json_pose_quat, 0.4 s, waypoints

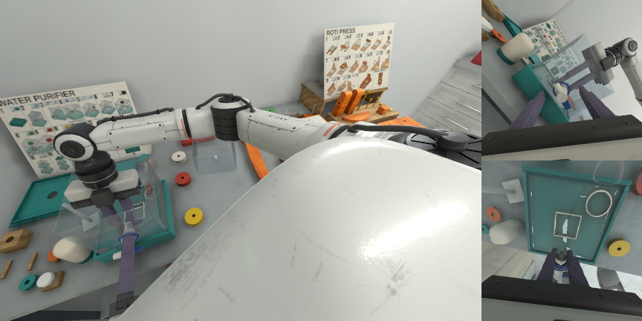R 469 10 92, -20 20 -96, -47 -88 -9, 25. L 417 38 90, 88 -48 1, -20 -36 91, 86. Base. Head -49 49. Camera 122 -59 570, 44 -50 -75, -75 -66 0
{"right": {"position": [0.469, 0.010, 0.092], "rotation": [0.075, -0.961, 0.233, 0.124], "gripper": 0.025}, "left": {"position": [0.417, 0.038, 0.090], "rotation": [0.519, 0.668, 0.225, 0.483], "gripper": 0.086}, "base": [0.000, 0.000, 0.000], "head": [-0.850, 0.848]}

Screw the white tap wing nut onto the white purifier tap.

{"right": {"gripper": 0.000}, "left": {"position": [0.417, 0.038, 0.091], "rotation": [0.586, 0.626, 0.322, 0.401], "gripper": 0.017}}
